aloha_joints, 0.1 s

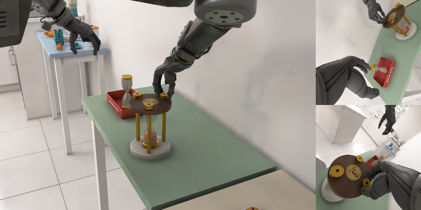R joints 81 42 -112 93 112 -35 -52, 484 -113 173, 0 -2 -100, 10 99 -2, 20, tips 12 23 104, 20 56 105, 6 56 105, -8 34 51, -17 33 46. L joints 68 69 -93 133 30 -55 36, 437 208 245, 20 24 -95, -77 64 0, 50, tips 13 -7 105, 20 -71 106, 5 -70 105, -8 -34 56, -18 -32 50. Torso joints 931. Base. Camera -128 -685 533, 65 63 -42, 70 -71 1
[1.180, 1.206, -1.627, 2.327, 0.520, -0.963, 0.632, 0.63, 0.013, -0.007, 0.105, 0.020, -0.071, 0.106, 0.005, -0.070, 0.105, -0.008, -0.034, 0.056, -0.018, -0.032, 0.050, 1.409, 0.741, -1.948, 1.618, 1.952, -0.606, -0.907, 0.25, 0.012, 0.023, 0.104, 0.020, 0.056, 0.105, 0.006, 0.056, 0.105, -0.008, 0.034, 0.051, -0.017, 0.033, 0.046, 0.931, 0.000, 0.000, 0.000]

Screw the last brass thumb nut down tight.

[1.180, 1.204, -1.627, 2.324, 0.522, -0.963, 0.631, 0.63, 0.013, -0.008, 0.105, 0.020, -0.070, 0.105, 0.005, -0.070, 0.105, -0.008, -0.034, 0.056, -0.018, -0.032, 0.050, 1.557, 0.742, -2.180, 1.767, 1.443, -0.330, -0.032, 0.06, 0.014, 0.037, 0.100, 0.019, 0.048, 0.103, 0.005, 0.050, 0.102, -0.008, 0.034, 0.049, -0.017, 0.033, 0.045, 0.930, 0.000, 0.000, 0.000]
